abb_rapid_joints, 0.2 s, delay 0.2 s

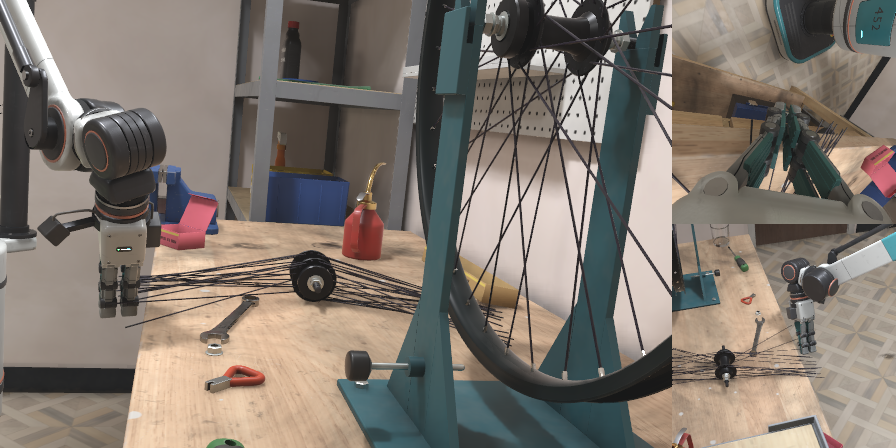R joints 10 37 132 16 114 -62, 568 -29 -3, -35 32 -88, -73 49 47, 5. Torso joints 18. Camera 1303 -673 275, -52 84 -15, 84 54 10
MoveAbsJ [10.0,36.8,132.4,16.2,113.7,-61.7], vmax, fine, tool0;
g_MoveTo 5.3;
Set_torso [18.2];

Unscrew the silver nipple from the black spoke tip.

MoveAbsJ [9.3,35.0,132.5,14.3,110.6,-61.3], vmax, fine, tool0;
g_MoveTo 0.0;
